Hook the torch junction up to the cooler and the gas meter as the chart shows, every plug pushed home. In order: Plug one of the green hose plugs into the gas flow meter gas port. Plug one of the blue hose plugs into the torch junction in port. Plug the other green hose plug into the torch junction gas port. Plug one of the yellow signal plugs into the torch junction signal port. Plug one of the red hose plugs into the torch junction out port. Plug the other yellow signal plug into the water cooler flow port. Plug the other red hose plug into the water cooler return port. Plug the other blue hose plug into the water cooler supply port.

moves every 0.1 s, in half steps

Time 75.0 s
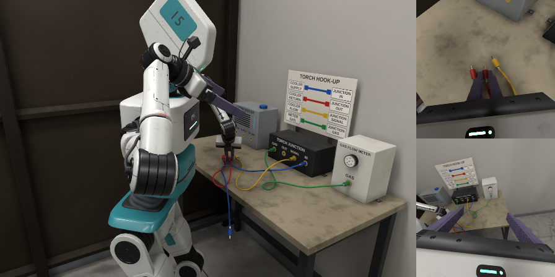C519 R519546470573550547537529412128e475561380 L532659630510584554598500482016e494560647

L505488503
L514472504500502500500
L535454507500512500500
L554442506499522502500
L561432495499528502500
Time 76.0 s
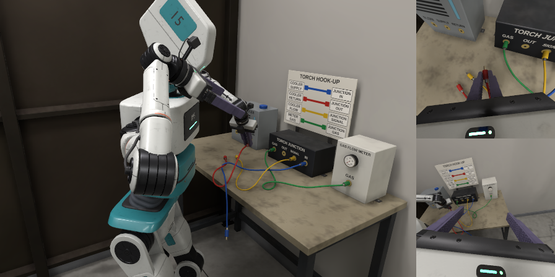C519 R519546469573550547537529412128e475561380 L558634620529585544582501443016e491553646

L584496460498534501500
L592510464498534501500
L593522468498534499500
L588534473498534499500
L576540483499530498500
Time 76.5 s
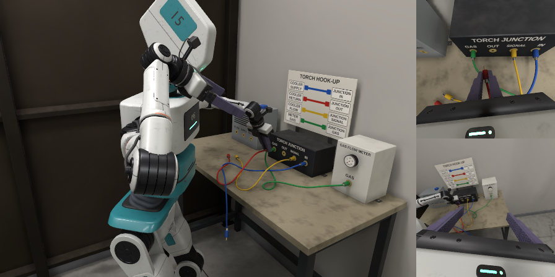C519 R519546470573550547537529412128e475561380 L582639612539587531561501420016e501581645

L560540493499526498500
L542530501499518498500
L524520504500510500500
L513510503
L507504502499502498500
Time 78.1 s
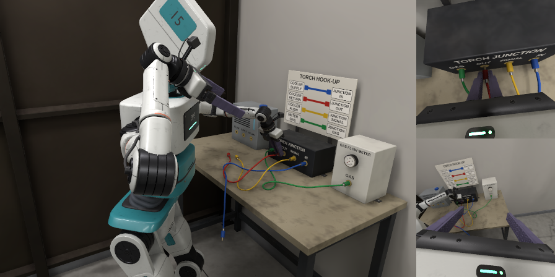C519 R518546469573550547537529412128e475561380 L597646616543587526551500414016e506591641

L512502507
hold
hold
L505506505
hold
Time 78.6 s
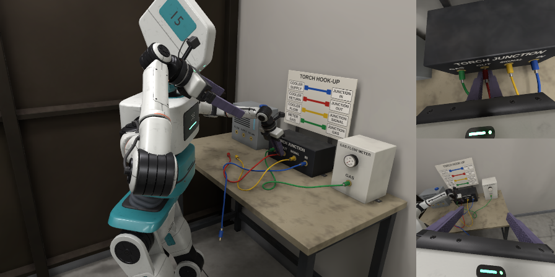C519 R518546469573549547537529412128e475561380 L598646617543587526551501414016e506592640

hold
L506504507503500495500
L510504507506500490500
L520502513
L532502518
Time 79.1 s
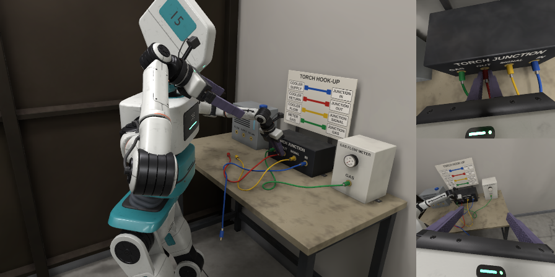C519 R518546469573549547537529412128e475561380 L599646617546585527551501414016e506592640

L535502521
hold
L513500509
L498500501502500491500
L496498499
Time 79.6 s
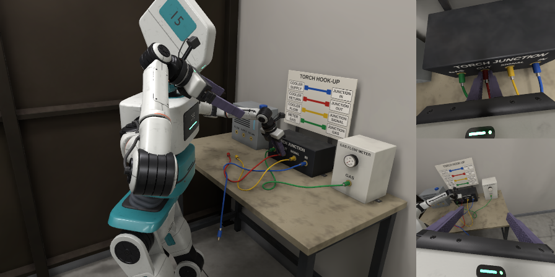C519 R519546470573550547537529412128e475561380 L600646618546585527550500414016e506592641

hold
L498498499
hold
hold
hold
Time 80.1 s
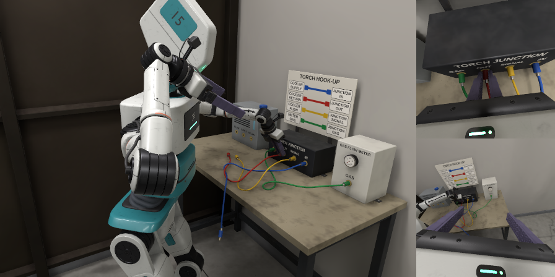C519 R519546470573550547537529412128e475561380 L600646618547584527550500414016e505591641

hold
hold
hold
hold
hold
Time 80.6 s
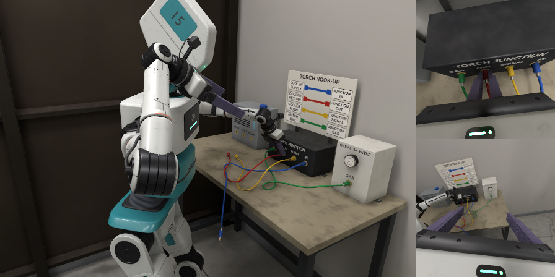C519 R519546470573550547537529412128e475561380 L600646618547584527550500414016e505591641

hold
hold
L498498499500500500512
hold
hold
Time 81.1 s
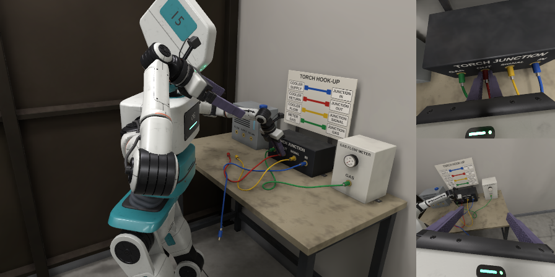C519 R519546470573550547537529412128e475561380 L600646618547584527550500414016e505591641

hold
hold
hold
L495494497
L488482493
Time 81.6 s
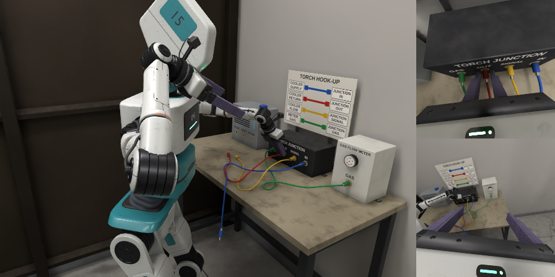C519 R519546470573550547537529412128e475561380 L599645618547584527550500414028e505591641

L479468491500492500500
L471460492502478499500
L463462494502468499500
L457470495502464501500
L452478499504462501500
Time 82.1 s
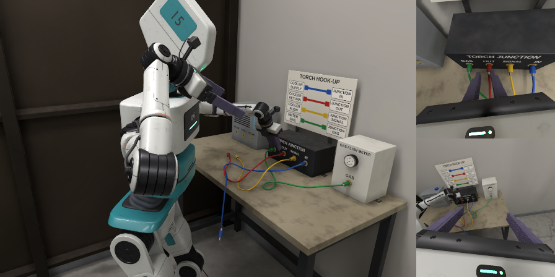C519 R519546470573550547537529412128e475561380 L591636616541583537567501426028e508592640

L448484500504462499500
L447488503504462499500
L445490503502462499500e515494494
L448492500502464499500e518462503
L452494501502468501500e519438507
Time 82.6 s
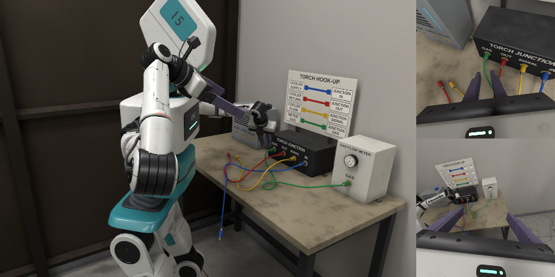C519 R519546470573550547537529412128e475561380 L577633616526582551588501453028e512591638

L455496502502470501500e515432508
L455496504502470499500e512438505
L457498504500472500500e507446504
L457498502501472502500e509452502
Re496500499 L452498501502468501500e510454497
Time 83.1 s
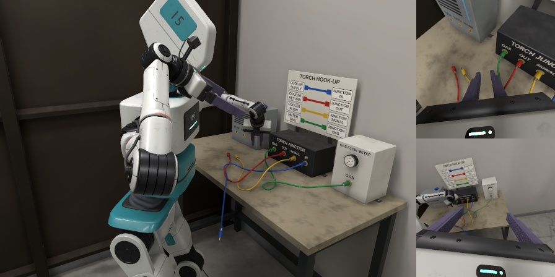C519 R519546470573550547537529412128e475561380 L565632616511581558598501479028e515575639

Re496500499 L449500502502466499500e509456495
Re498500499 L445502505502464499500e503462497
L445506505502464499500e503472495
L454512507502466499500e501488498
L467518507502472501500
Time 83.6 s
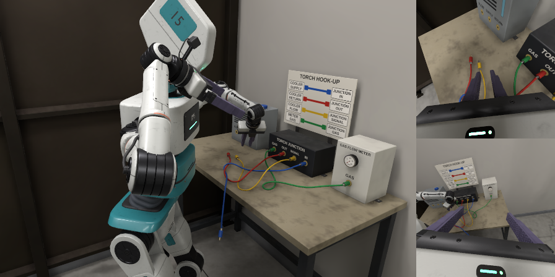C519 R519546470573550547537529412128e474561380 L552633617495579561600500508028e516567639

L479518506501480502500
L489514505500488500500
L497508503
L500504500
L500502500
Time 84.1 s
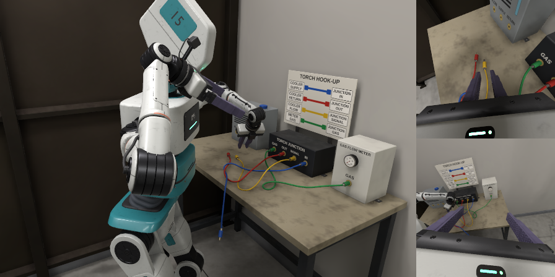C519 R519546470573550547537529412128e474561380 L548636618487579560598500521028e516568639

hold
hold
hold
L498510509498502501500
L494524523496502499500
L486542546491504498500
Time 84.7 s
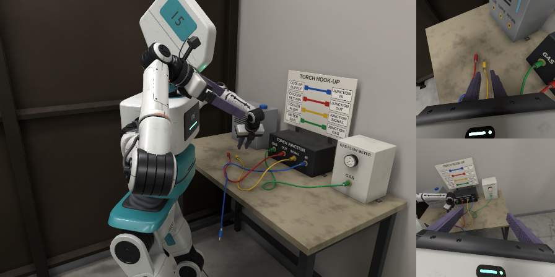C519 R519546469573550547537529412128e474561380 L547639620487580559598501521028e513569640

L482556561487508497500
L482566561484508496500
L484570552486506496500
L491560536493504498500
L497542519498502499500
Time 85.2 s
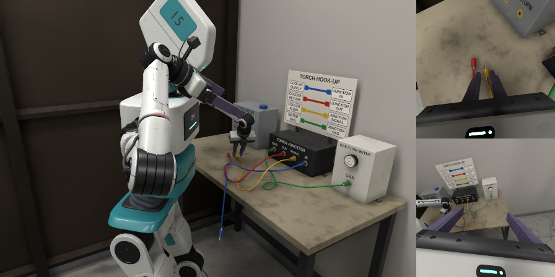C519 R519546470573550547537529412128e474561380 L543656635492586550599500515028e495573647

L500524508
L499510504
hold
L500500500
L500500500500500500472
hold
L500500500
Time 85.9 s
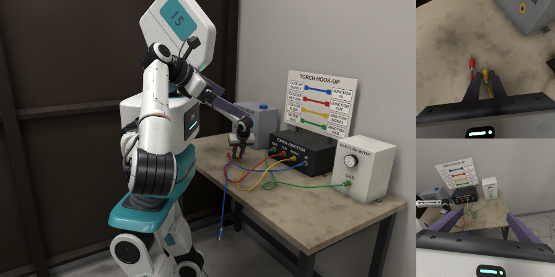C519 R519546470573550547537529412128e474561380 L543659636492586550599500515028e494573647

hold
hold
hold
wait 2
L500486500500502500500
L498466501501506502500
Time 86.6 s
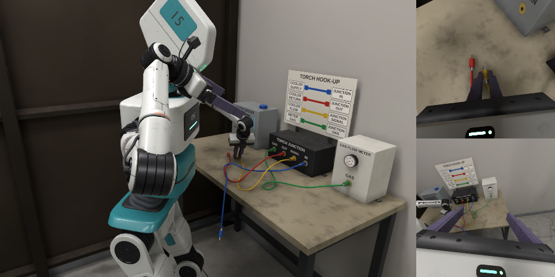C519 R519546470573550547537529412128e474561380 L543658636493586550599500514016e494573647

L486444510501514504500
L473426522501524504500e420514510
L468422542504530505500e397520510
L469428561504532507500e396524500
L469436573504530507500e396516492
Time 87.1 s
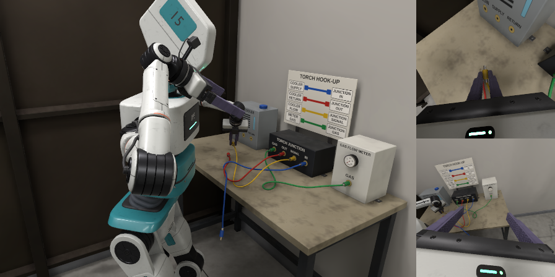C519 R519546470573550547537529412128e474561380 L536639644501585552600504492016e472577649

L466442578504528505500e394494486
L458448580504528505500
L451454578504528505500
L439462571504530505500
L431468565504530505500e391502446
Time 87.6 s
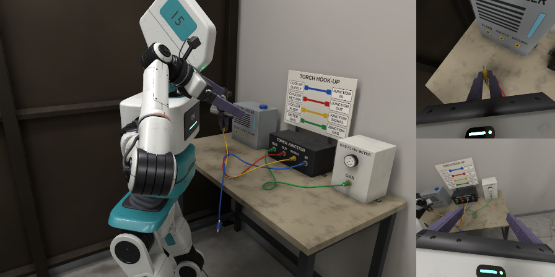C519 R519546470573550547537529412128e474561380 L524626665511585552594509466016e443576641

L437482564504532505500e407506443
L453498567504536507500e428502450
L481514578506536507500e460504470
L509528585506534507500e497506497
L532540583504534507500e521504517
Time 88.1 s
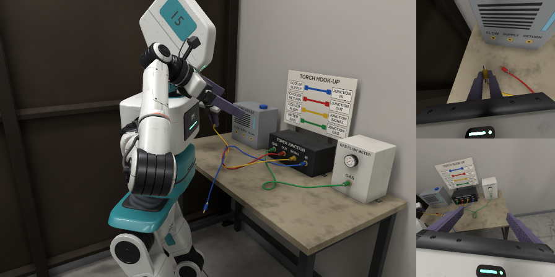C519 R519546469573550547537529412128e474560380 L515627684522584549578515439016e428577631

L548548576504534505500e541510528
Re504500501 L560552566504534505500e549504534
L568554558504532505500e561482539
L564550544504528505500e560484535
L557542532505524503500
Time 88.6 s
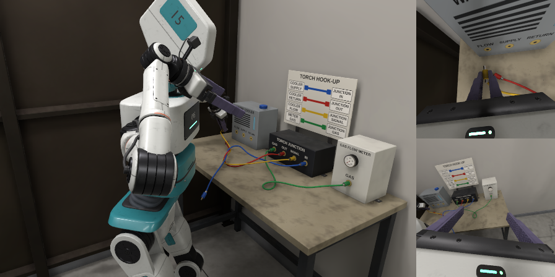C519 R519546470573550547537529412128e474561380 L530640702531585543556520420016e441576640

L543532519504516501500
L528520511502510501500
L514510504
L507504502
hold
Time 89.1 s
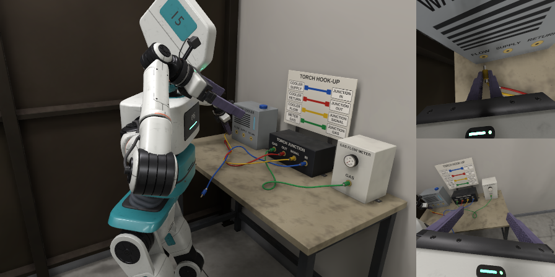C519 R519546470573550547537529412128e475561380 L536646705534584542549522416016e447576643

hold
hold
hold
hold
hold
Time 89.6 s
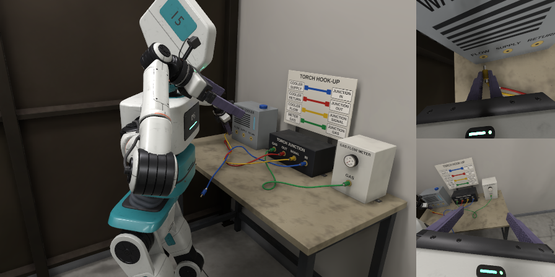C519 R519546470573550547537529412128e475561380 L536646705534584542549522416016e447576643

hold
L517500508499500502500
L534500517497500505500
L535502519497500505500
L525502516
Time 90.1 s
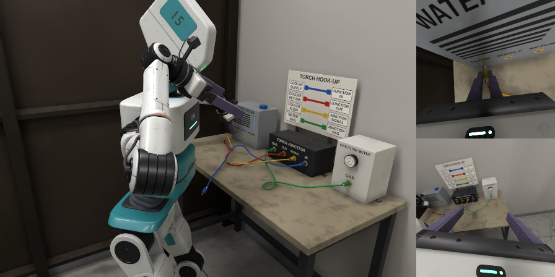C519 R519546470573550547537529412128e475561380 L542646708531586540549522416016e455576646

L515502510
L508504506
L508504506
L510504506
L510504506
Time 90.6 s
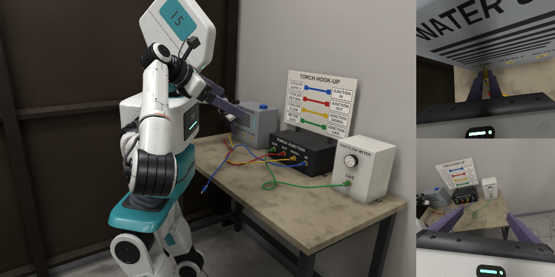C519 R518546469573549547537529412128e475561380 L544646709531586540549522416016e458576647

hold
hold
hold
L520502511501502498500
L534502517503502495500
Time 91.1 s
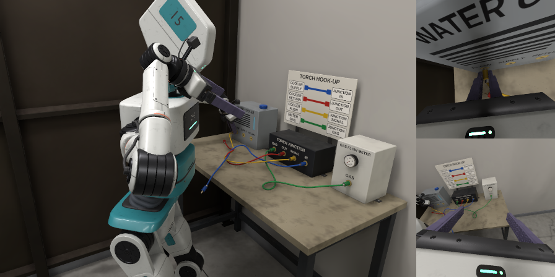C519 R518546469573550547537529412128e475561380 L545646710531586540549522416016e459576647

L536502519
L529502515505502495500
L514500506e491508498
L502500499e476510494
L499500498
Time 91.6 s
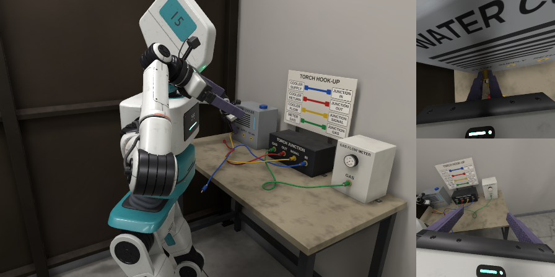C519 R519546470573550547537529412128e475561380 L546646711532585541549522416016e459576647

L499500496
hold
hold
hold
L499500498498502501512
hold
